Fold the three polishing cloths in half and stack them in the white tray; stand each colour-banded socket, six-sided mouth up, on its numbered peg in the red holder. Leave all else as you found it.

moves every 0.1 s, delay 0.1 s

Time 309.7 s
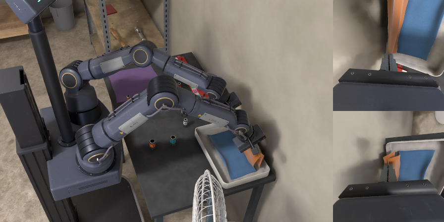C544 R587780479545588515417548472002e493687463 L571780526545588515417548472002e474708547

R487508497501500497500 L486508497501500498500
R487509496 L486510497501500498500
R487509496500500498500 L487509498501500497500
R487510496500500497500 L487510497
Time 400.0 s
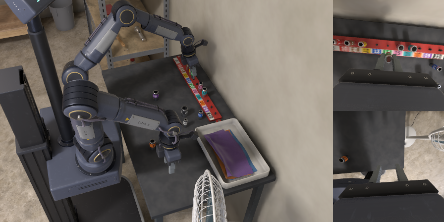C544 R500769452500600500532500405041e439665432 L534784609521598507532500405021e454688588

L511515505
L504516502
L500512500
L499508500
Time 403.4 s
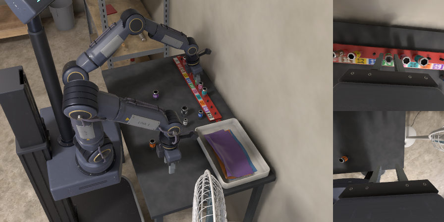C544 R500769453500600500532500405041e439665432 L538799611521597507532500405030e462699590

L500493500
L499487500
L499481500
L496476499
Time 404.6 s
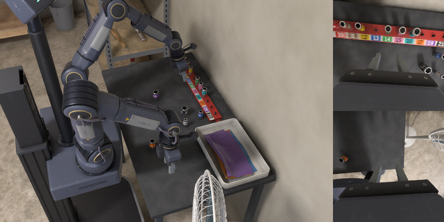C544 R500769452500600500532500405041e439665432 L518785602522597507532500405046e446680586

L463499484
L464500485
L464500485
L465499484
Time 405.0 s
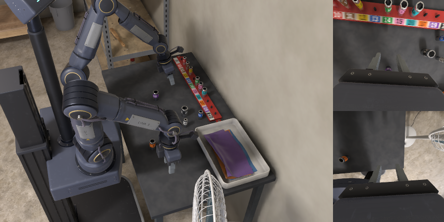C544 R500769452500600500532500405041e439665432 L502785595522597507532500405046e436673584

L464500484
L467506486
L474515489
L484522493
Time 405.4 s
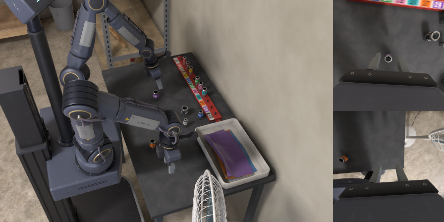C544 R500769452500600500532500405041e439665432 L488787589522597507532500405046e427668581

L493524497
L498522500
L499519500
L499515500
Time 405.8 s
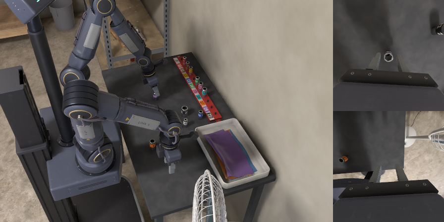C544 R500769453500600500532500405041e439665432 L485797587522597507532500405046e434671580

L499510500
L499506500
hold
hold
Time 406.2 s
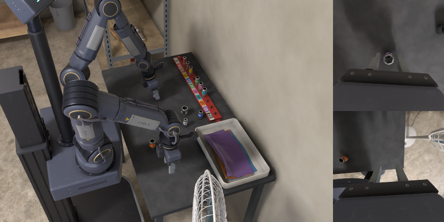C544 R500769452500600500532500405041e439665432 L485802587522597507532500405046e439673579

L499499500500500500487
hold
hold
hold
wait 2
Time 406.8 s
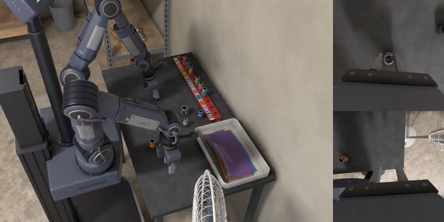C544 R500769452500600500532500405041e439665432 L485802587521597507532500405033e439673579

L499500500500500500485
hold
hold
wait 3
L499496500
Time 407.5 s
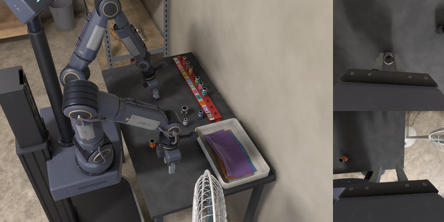C544 R500769452500600500532500405041e439665432 L485802587521597507532500405027e439673579

L499491500
L499485500
L500480500
L500473500
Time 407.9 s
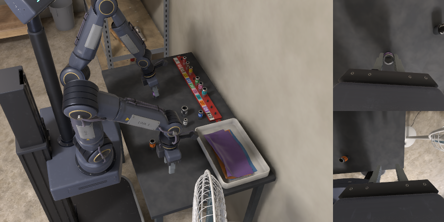C544 R500769452500600500532500405041e439665432 L485797588521597507532500405027e436672579

L501470499e473490505
L511473497
L522479494
L530488491
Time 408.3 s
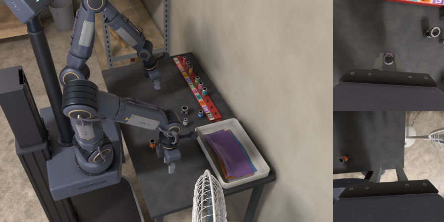C544 R500769453500600500532500405041e439665432 L488786587521597507532500405027e426668581

L534495489
L536499489
L536499489
L536499489
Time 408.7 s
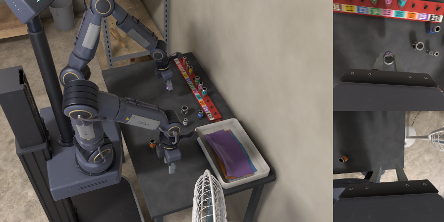C544 R500769452500600500532500405041e439665432 L504784582521598507532500405027e435670578

L535499489
L536499489
L535499489
L536499489
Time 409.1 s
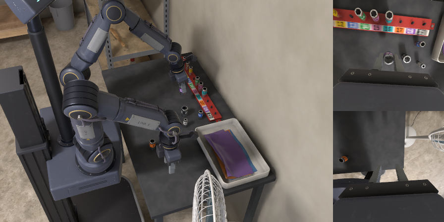C544 R500769452500600500532500405041e439665432 L520784577521598507532500405027e446676575

L536499489
L536499489
L535498489
L534498490
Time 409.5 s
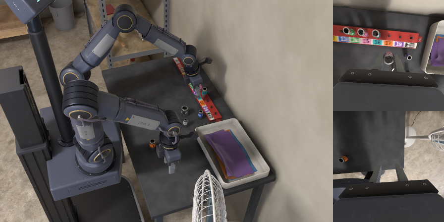C544 R500769452500600500532500405041e439665432 L536784572521598507532500405027e456684571

L533500491
L528504492
L522507493
L514510496
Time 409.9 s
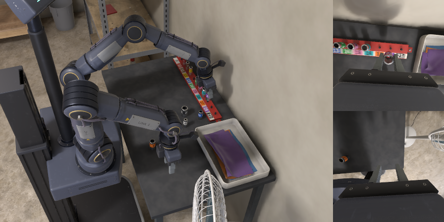C544 R500769452500600500532500405041e439665432 L550785568521598507532500405027e466693568

L507513499
L502511500
L500508500
hold
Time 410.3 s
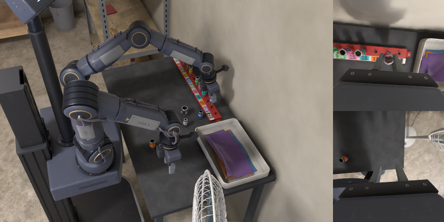C544 R500769452500600500532500405041e439665432 L553791567521597507532500405027e470699566

L498501501
hold
hold
L499501500
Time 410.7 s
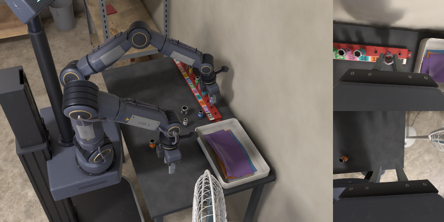C544 R500769452500600500532500405041e439665432 L553792567521597507532500405027e470700566

L499503500
L499505501
L499505501
L499505501
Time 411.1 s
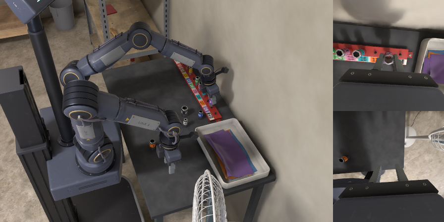C544 R500769452500600500532500405041e439665432 L553794568521597507532500405027e471700566

L499505500
L499505500
L499505500
L499504500
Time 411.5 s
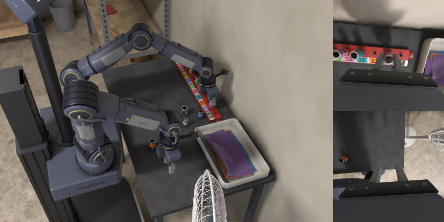C544 R500769452500600500532500405041e439665432 L553796568521597507532500405027e471702566

L498503500
L498502500
L498502500
L498502500
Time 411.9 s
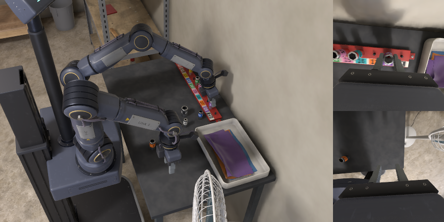C544 R500769452500600500532500405041e439665432 L553798568522597507532500405027e472703566

hold
hold
L498500500500500501514
L498500500500500501509
hold
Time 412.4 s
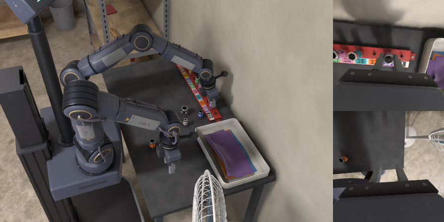C544 R500769452500600500532500405041e439665432 L553799568521597508532500405027e472703566

hold
L500498500
L500494500
L499489501
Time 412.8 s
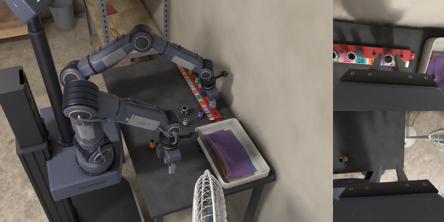C544 R500769452500600500532500405041e439665432 L553798567521598507532500405036e472703566

L499482501
L497477500
L490474498
L482476496500500500513
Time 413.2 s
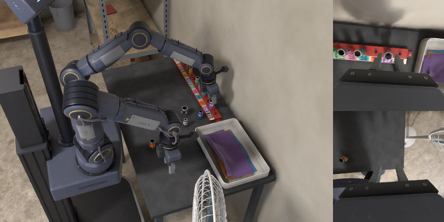C544 R500769452500600500532500405041e439665432 L553790567521598507532500405036e470700566

L473485494
L467494491
L465499491
L464499491
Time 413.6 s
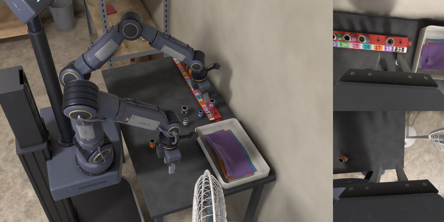C544 R500769452500600500532500405041e439665432 L541785564521597507532500405049e462689566

L464499491
L464500490
L468507491
L473515494
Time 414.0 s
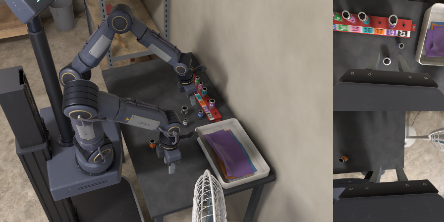C544 R500769452500600500532500405041e439665432 L526786560521597507532500405049e453680564

L483522496
L494525499
L498525500
L498520500
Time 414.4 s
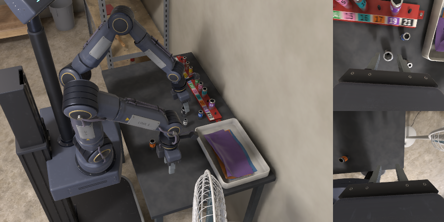C544 R500769452500600500532500405041e439665432 L520796558521598507532500405049e454680562

L498514500
L499509501
L499504501
hold
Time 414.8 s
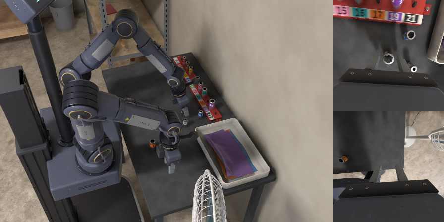C544 R500769452500600500532500405041e439665432 L520802558521598507532500405049e458684561

L499499500
L500499500500500499487
hold
hold
hold
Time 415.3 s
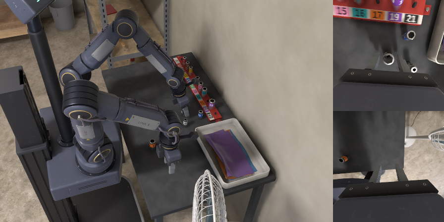C544 R500769452500600500532500405041e439665432 L520802558521597507532500405044e458684560

L499499500500500500485
hold
hold
hold
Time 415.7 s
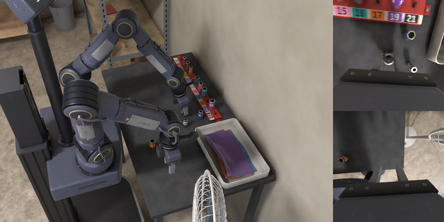C544 R500769452500600500532500405041e439665432 L520802558521597508532500405029e458684560

hold
L499499500499500500490
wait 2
L499494501
L499488501
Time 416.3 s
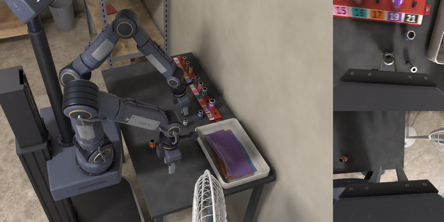C544 R500769452500600500532500405041e439665432 L520802558521598507532500405029e458684561

L499480500
L499472500
L502466500
L507467500
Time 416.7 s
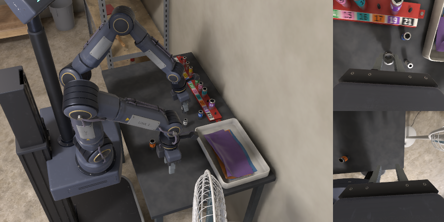C544 R500769452500600500532500405041e439665432 L520794558521597507532500405029e454680562

L519477499
L531489499
L535497499
L537498499
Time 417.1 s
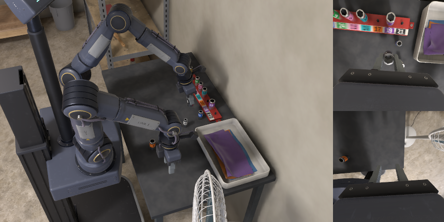C544 R500769452500600500532500405041e439665432 L528784558521598507532500405028e454680563

L536499499
L536499498
L535500499
L533502499
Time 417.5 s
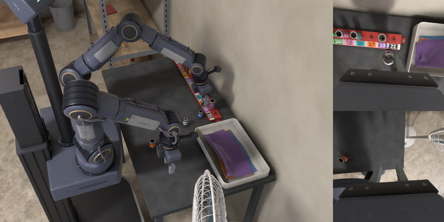C544 R500769452500600500532500405041e439665432 L545784557521598507532500405028e464690562

L525509499
L515515499
L506514500
L501511501
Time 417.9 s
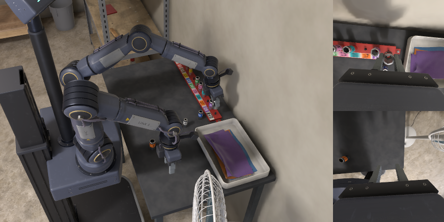C544 R500769452500600500532500405041e439665432 L556788556521598507532500405028e471701560

hold
L498501501
hold
hold
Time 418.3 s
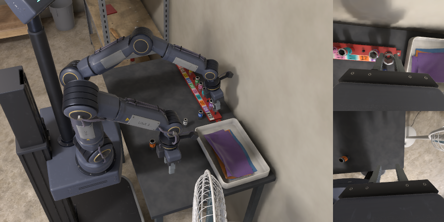C544 R500769452500600500532500405041e439665432 L557792557521598507532500405028e472703560

L499501500
L500503500
L500505501
L499505501
L498506500
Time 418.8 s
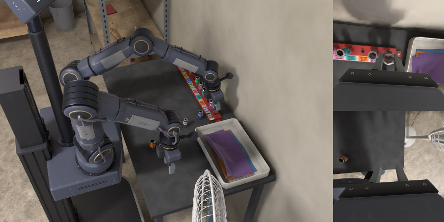C544 R500769452500600500532500405041e439665432 L557793557521598507532500405028e473704560

L498506500
L499505500
L499504501
L499504501
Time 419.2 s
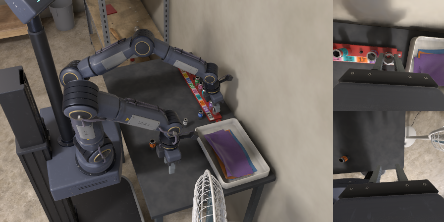C544 R500769452500600500532500405041e439665432 L557796557521598507532500405028e474705560

L499503500
L499502500
L499501500
L498501500
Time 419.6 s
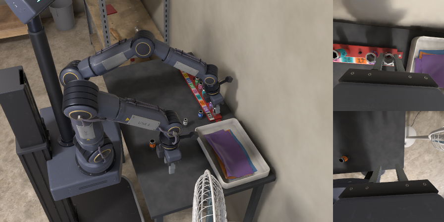C544 R500769452500600500532500405041e439665432 L557798557521598507532500405028e474706560

hold
L499500500
hold
hold
L499500500500500500515
